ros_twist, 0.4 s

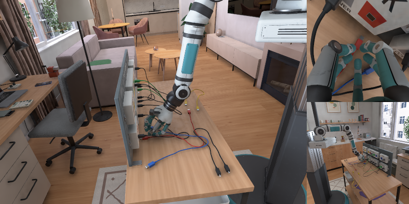R 547 415 846, 51 35 -79, 35 -92 -19, 24, tips 0 -20 146, 19 -6 147, 12 16 146, -12 16 147, -19 -6 147. Base. Camera 146 1029 1410, 45 -75 -48, -88 -47 -9

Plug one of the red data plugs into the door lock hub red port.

twist: {linear: {x: 0.031, y: 0.022, z: -0.058}, angular: {x: 0.00, y: 0.00, z: 0.00}}
gripper: {position: 0.025}
thumb: {thumb_x: 0.000, thumb_y: 0.000, thumb_z: 0.000}
index: {index_x: 0.000, index_y: 0.000, index_z: 0.000}
middle: {middle_x: 0.000, middle_y: 0.000, middle_z: 0.000}
ring: {ring_x: 0.000, ring_y: 0.000, ring_z: 0.000}
little: {little_x: 0.000, little_y: 0.000, little_z: 0.000}
cmd_vel: {linear: {x: 0.000, y: 0.000}, angular: {z: 0.000}}
